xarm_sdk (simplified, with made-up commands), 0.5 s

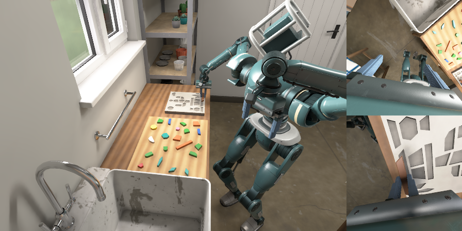R 74 -535 81, -1 0 -100, 81 -59 -1, 17. L 381 239 451, 0 0 -100, 0 -100 0, 110. Base. Camera 867 614 887, -35 -74 -58, -90 44 -3
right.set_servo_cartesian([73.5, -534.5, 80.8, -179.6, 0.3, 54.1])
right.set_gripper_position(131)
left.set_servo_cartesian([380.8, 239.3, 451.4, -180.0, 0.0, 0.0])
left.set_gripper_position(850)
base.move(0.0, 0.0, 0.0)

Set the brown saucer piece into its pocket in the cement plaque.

right.set_servo_cartesian([79.8, -531.2, 68.7, -179.6, 0.3, 54.8])
right.set_gripper_position(3)
left.set_servo_cartesian([380.7, 239.4, 451.3, -180.0, 0.0, 0.0])
